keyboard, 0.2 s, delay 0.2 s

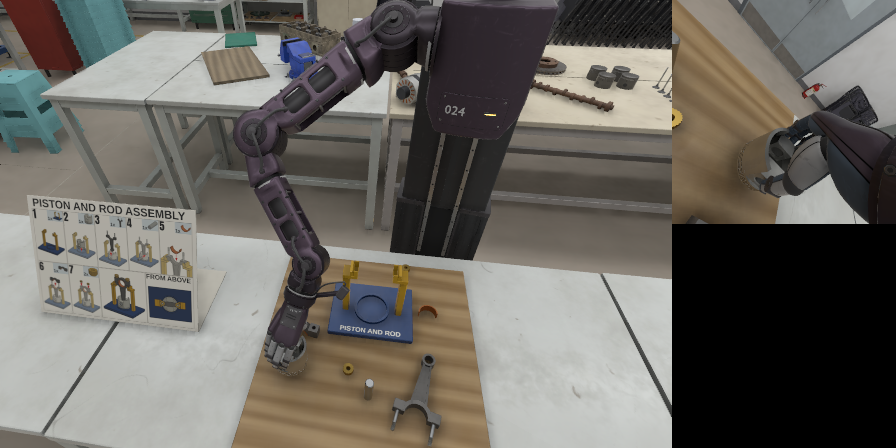R -99 705 381, -16 99 6, -34 0 -94, 59, tips 14 6 105, 17 77 106, 3 77 105, -11 74 102, -24 75 92. Base. Camera 789, 0 68 74, 100 0 0

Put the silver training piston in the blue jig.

> r11 w9 k1 q2 l2 x15
